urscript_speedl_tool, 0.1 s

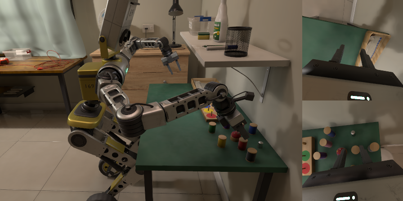R 324 421 613, 57 82 6, 10 0 -99, 41. L 158 382 1306, 42 91 -3, 90 -42 -6, 49. Base. Camera 1212, -1 42 91, 100 3 0

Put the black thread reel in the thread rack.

speedl(in_tool([-0.019, 0.178, 0.007, 0.06, 0.02, -0.06]), a=5) # right
rq_move(160) # right
speedl(in_tool([0.000, 0.000, 0.000, 0.00, 0.00, 0.00]), a=5) # left
rq_move(141) # left
set_base([0.000, 0.000, 0.00])
